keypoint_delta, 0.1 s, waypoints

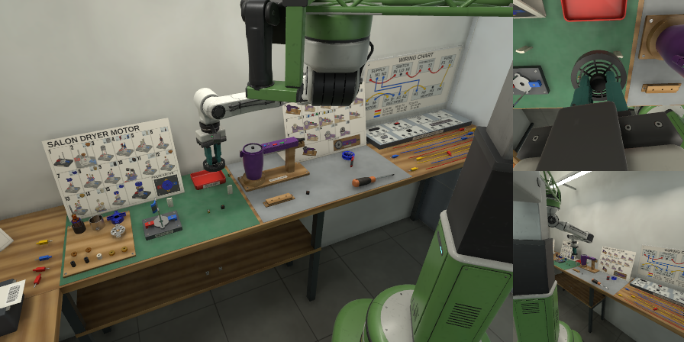R -177 624 1032, -1 100 1, 85 0 52, 24. Base. Camera 793, -2 55 84, 100 3 0

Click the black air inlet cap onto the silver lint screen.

R538467524520500511481500485 B500500500
